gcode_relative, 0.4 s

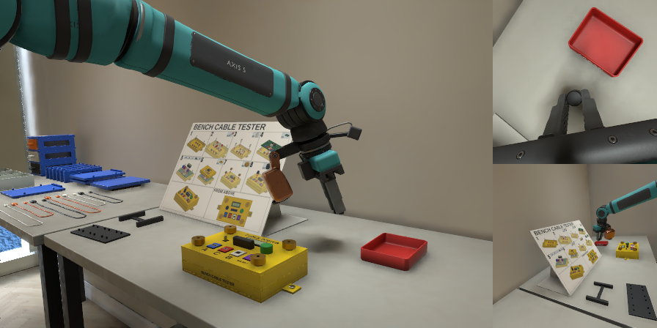R 767 -20 90, 29 -18 -94, -53 -85 0, 20. Camera 160 -493 281, 61 78 -13, 79 -62 -3

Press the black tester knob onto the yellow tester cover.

G91 G1 X-96.2 Y34.3 Z-0.2 A0.0 B-0.3 C-1.1 S9.8
